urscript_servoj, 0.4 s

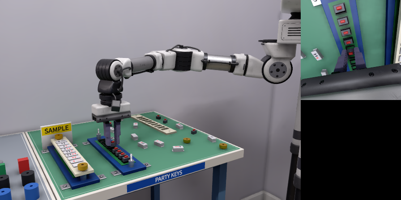R joints -12 96 -95 66 -82 88 -66, 687 458 864, -1 1 -100, 59 81 0, 19. Torso joints 582. Base. Camera 239 1177 1186, 39 -89 -22, -92 -40 -1
servoj([-0.2160, 1.6746, -1.6569, 1.1596, -1.4322, 1.5282, -1.1477])
rq_move(211)
set_torso([0.582])
set_base([0.000, 0.000, 0.0000])

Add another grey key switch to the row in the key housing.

servoj([-0.2203, 1.6720, -1.6608, 1.1547, -1.4361, 1.5266, -1.1505])
rq_move(229)
set_base([0.000, 0.000, 0.0001])
